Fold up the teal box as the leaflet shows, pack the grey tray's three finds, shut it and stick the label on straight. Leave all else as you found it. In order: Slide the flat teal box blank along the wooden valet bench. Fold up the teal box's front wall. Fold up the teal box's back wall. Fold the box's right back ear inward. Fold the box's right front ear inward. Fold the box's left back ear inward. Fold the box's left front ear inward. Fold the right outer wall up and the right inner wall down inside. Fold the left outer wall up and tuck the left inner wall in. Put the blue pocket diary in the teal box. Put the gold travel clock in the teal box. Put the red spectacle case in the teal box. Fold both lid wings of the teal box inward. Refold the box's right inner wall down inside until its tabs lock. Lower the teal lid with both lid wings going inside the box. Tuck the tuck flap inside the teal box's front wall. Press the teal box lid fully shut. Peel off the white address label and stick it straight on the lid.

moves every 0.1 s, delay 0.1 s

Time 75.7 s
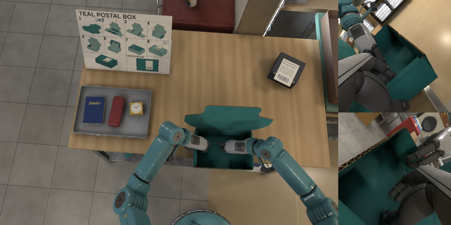C572 R563808312500596527400497507029t517526624i521570625m504570625e631764244 L527800308500600500400500505031t515477624i522431625m504431625e466762253

Rt497495501 L490472502
L482482503
Rt496494501 L485497503
L492510502
Ri501506502 L498516501
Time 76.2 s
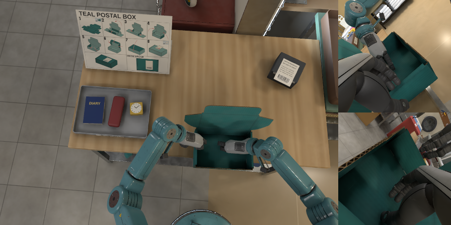C572 R563808312500596527400497507031t515524624i521570625m504570625e631764244 L521790308500600500400500505031t516477624i521430625m504430625e462759255

L498517501
L497518501i500499500
Li500498501m500497502
Rt501499500i502506501 L497518502
Rt501500500 L497516502i500497502
